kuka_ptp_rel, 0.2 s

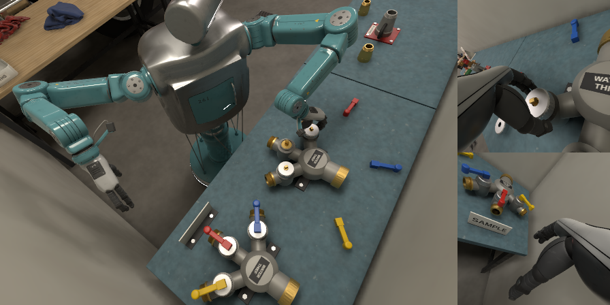R joints 62 110 -29 129 -84 66 -150, 403 -411 241, 0 0 -100, 100 0 0, 96, tips 15 -12 123, 21 106 124, 4 106 125. L joints 123 36 -116 117 87 -105 161, 461 250 98, -1 -1 -100, -9 -100 1, 65, tips 15 -7 124, 24 -87 125, 7 -87 126. Torso joints 209. Base. Camera 821 -187 878, -49 14 -86, 47 87 -12

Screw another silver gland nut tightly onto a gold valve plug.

R: PTP_REL {A1 -0.03, A2 -0.03, A3 0.01, A4 0.03, A5 -0.06, A6 0.01, A7 0.06}
L: PTP_REL {A1 1.73, A2 -2.99, A3 -3.14, A4 -6.23, A5 8.88, A6 1.10, A7 8.50}
L: GRIP(65.1)
